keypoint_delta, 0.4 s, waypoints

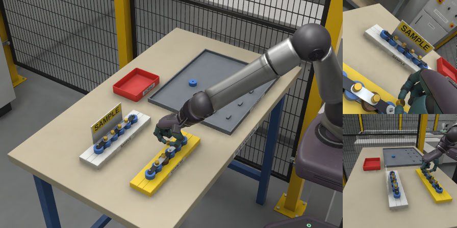R -10 1063 1152, 0 100 0, -83 0 55, 3, tips 17 33 106, 19 58 108, 7 44 67, -10 42 60, -22 40 55. Camera 1125, 0 63 78, 100 0 0

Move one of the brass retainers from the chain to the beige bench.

R442519562497500502504501497t500501499i500497499m500500500r500500500l501500500
